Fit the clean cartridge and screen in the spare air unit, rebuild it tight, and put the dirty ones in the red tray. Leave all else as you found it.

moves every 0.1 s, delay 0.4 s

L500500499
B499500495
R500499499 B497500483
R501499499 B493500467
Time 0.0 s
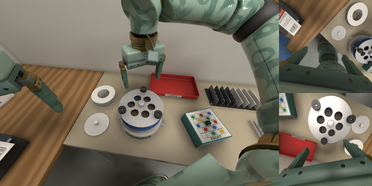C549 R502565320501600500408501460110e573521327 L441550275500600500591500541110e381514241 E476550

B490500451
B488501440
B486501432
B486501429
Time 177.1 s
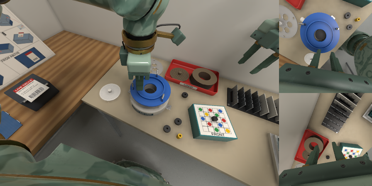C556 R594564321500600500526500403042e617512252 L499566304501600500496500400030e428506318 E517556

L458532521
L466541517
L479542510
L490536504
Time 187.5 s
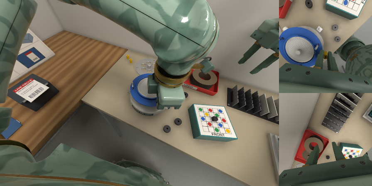C556 R594564321500600500526500403042e617512252 L515575290501600500501500400013e450504318 E517556

L476488522
L487494512
L495498504500499500500
hold
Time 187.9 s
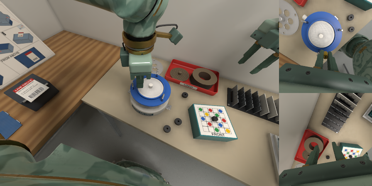C556 R594564321500600500526500403042e617512252 L497566306501600500505500400013e428504318 E517556

hold
L500510499
L501519499
L500519499
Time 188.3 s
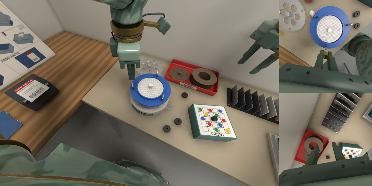C556 R594565321500600500526500403042e617512252 L492565311500600500506500400013e420505316 E517556

L500512499501500500500
L500506499
L500502499
hold
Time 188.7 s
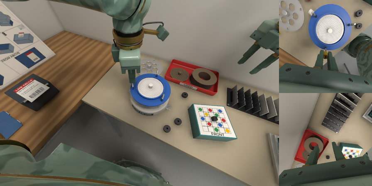C556 R594564321500600500526500403042e617512252 L492570311500600500506500400013e421507317 E517556

hold
L500506500
L500514500
L499517500
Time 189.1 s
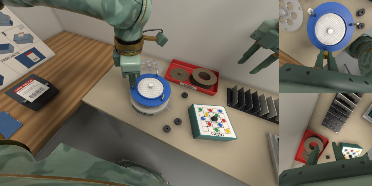C556 R594564321500600500526500403042e617512252 L492572311500600501506501400013e421509318 E517556

L499514500
L499511500500500500500
L499514500
L499515500
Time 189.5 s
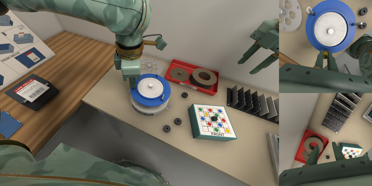C556 R594564321500600500526500403042e617512252 L492576311500600500506500400013e422511319 E517556

hold
hold
hold
L499512500
L499508500
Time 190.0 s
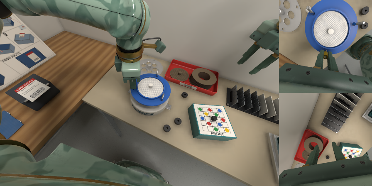C555 R595565321500600500526500403042e617512253 L493577311500600501506501400013e422512320 E517556

L499505500
L500503500
L500502499
L499501499
L498501498
L498501499
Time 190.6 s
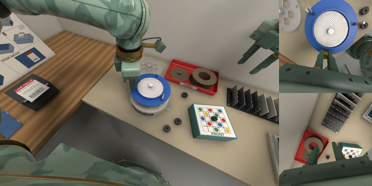C556 R594565321500600500526500403042e617512253 L492577311500600500506500400013e421512320 E517556

L500501500
hold
L500501500500499500500
L500501500500498500500
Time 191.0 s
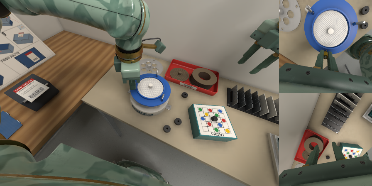C556 R594564321500600500526500403042e617512252 L492577310500600500506500400013e421512319 E517556

L500502500
L500502500
L500502500501499499500
L500502500
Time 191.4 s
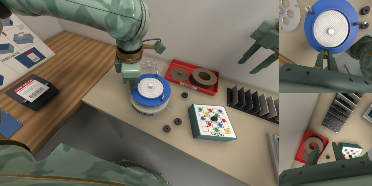C556 R594564321500600500526500403042e617512252 L492578311500600500507500400013e421512319 E517556

L500502500
L500502500500500499500
L500502500501500499500
L500502500501499499500
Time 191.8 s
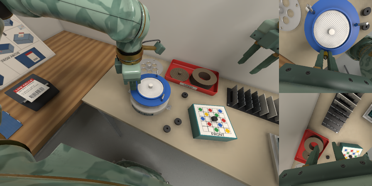C556 R594564321500600500526500403042e617512252 L492579311501600501509501400013e422513320 E517556

L500502500
L500502500
L500502500501500499500
L500502500501499499500
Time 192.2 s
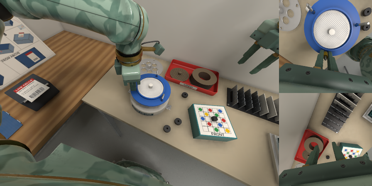C556 R594564321500600500526500403042e617512252 L493580311502600502509501400013e421514320 E517556

L500502500
L500502500
L500503500501500499500
hold
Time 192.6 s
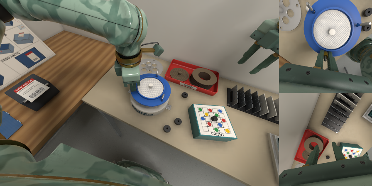C556 R594564321500600500526500403042e617512252 L493581311503600502510502400013e421514320 E517556

L501503500500499499500
L500502500
hold
hold
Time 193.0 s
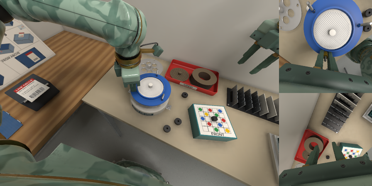C556 R594564321500600500526500403042e617512253 L493581311504600503511502401013e420515320 E517556

L500500500
hold
hold
hold
hold
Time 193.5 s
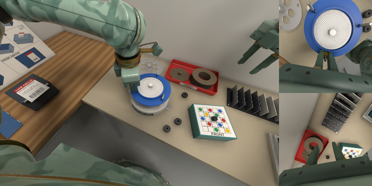C556 R594564321500600500526500403042e617512253 L493581311504600503512502401013e420515320 E517556

L500500500500500500517
hold
hold
L500500499
L500499499
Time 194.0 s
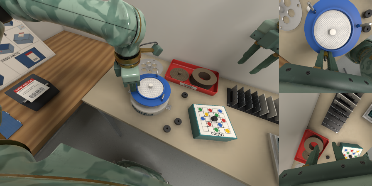C556 R594564321500600500526500403042e617512252 L493581311504600502512502401013e420515320 E517556

L500487499
L500470499
L499461504500502500500
L498461512500504500500
L497478527500508501500
